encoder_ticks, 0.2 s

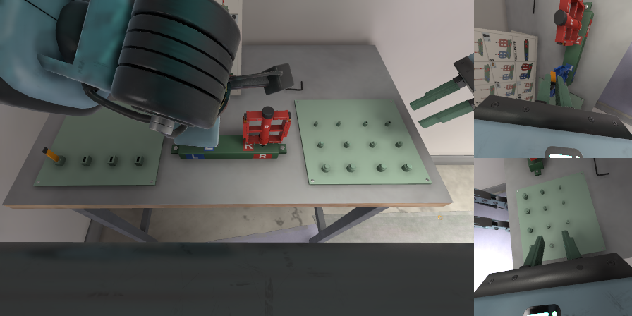R joints 118 73 -94 91 -53 76 -79, 493 -369 95, 0 62 -79, 100 1 0, 36. L joints 133 21 -92 128 -110 96 13, 437 45 167, 56 2 -83, -83 8 -56, 11. Torso joints 383. Base. Head 0 60. Camera 190 0 442, 50 0 -87, 0 -100 0
3391,2881,980,3084,1444,2908,1148,36,3560,2282,1000,3509,797,3138,2194,11,383,0,0,2048,2049,2732

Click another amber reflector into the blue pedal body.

3391,2881,980,3084,1444,2908,1148,36,3552,2290,993,3518,783,3130,2190,0,383,0,0,2048,2050,2731
